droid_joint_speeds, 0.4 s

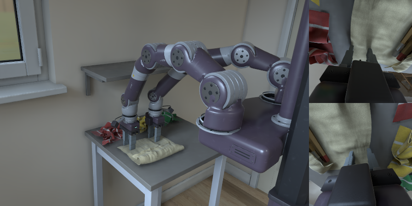R joints -25 71 21 48 0 40 -63, 520 28 795, 0 0 -100, 100 -4 0, 39. L joints -2 64 22 64 -1 30 -90, 529 173 797, -1 1 -100, -100 5 1, 42. Torso joints 771. Base. Camera -332 803 1407, 70 -63 -35, -66 -75 5

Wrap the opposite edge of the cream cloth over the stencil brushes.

[0.00, 0.02, -0.01, -0.02, 0.00, 0.01, 0.00, 0.58, 0.00, 0.01, 0.00, -0.01, 0.00, 0.00, 0.00, 0.56, 0.000, 0.000, 0.000, 0.000]
